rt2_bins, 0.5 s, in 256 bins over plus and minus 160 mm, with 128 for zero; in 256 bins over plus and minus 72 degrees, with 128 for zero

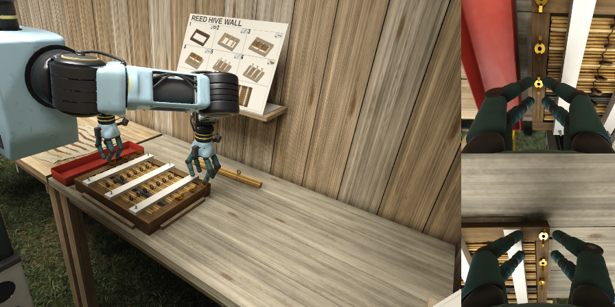R 506 -165 86, 0 0 -100, 1 -100 0, 43, tips 19 -30 131, 19 29 131, -19 29 131, -19 -30 131. L 375 178 88, 0 0 -100, 3 -100 0, 12, tips 19 14 131, 19 -14 131, -19 -14 131, -19 14 131. Base. Camera -219 -768 633, 74 50 -44, 59 -81 7

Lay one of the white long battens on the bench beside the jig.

0 83 229 131 128 128 128 156 128 128 128 128 128 128 128 128 128 128 128 128 109 180 145 129 128 209 227 128 128 128 128 128 128 128 128 128 128 128 128 128 128 128
